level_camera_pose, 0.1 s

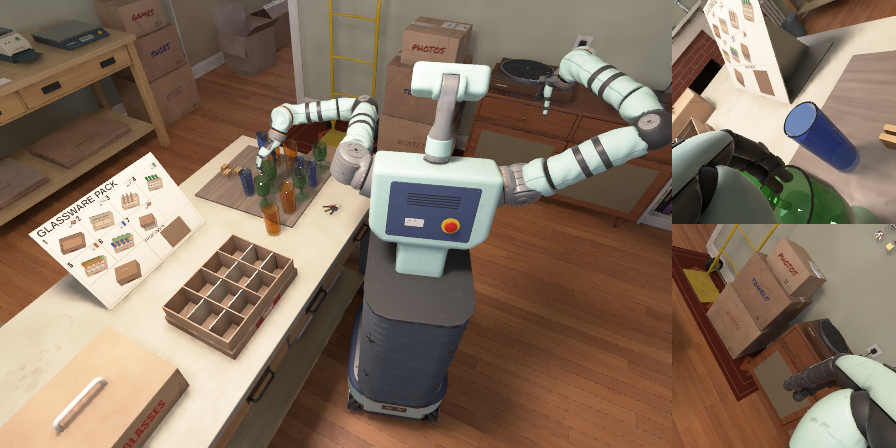R 659 614 1137, 0 100 0, 15 0 99, 81, tips 13 -10 103, 18 89 104, 3 90 105. L -266 867 1160, 0 100 1, 68 -1 73, 51, tips 13 -6 105, 18 -70 105, 3 -70 106. Base. Camera 1768, -1 71 70, 100 1 0
R665654534500600500515500599081t500500500i500500500m500500500 L433717540500600501568499573051t500500500i500500500m500500500 B500500500

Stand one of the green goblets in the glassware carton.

L434717540500600501568499573034t501478497i500510499m500506498
